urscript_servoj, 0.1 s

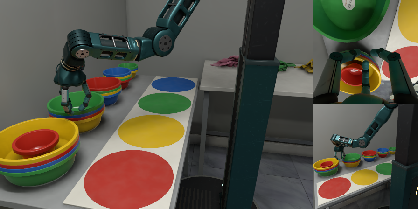R joints -44 31 70 -41 -85 -113, 496 288 140, 6 -4 -100, -89 44 -7, 29, tips 0 -23 152, 20 11 152, -20 12 152. Torso joints 751. Base. Camera 54 989 495, 19 -89 -40, -98 -21 -1
servoj([-0.7698, 0.5486, 1.2258, -0.7206, -1.4915, -1.9641])
rq_move(205)
set_thumb([0.000, -0.023, 0.152])
set_index([0.020, 0.011, 0.152])
set_middle([-0.020, 0.012, 0.152])
set_torso([0.751])
set_base([0.000, 0.000, 0.0000])

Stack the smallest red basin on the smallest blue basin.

servoj([-0.7998, 0.5535, 1.2136, -0.6831, -1.3972, -2.0453])
rq_move(204)
set_thumb([0.000, -0.023, 0.153])
set_index([0.019, 0.011, 0.152])
set_middle([-0.020, 0.011, 0.152])
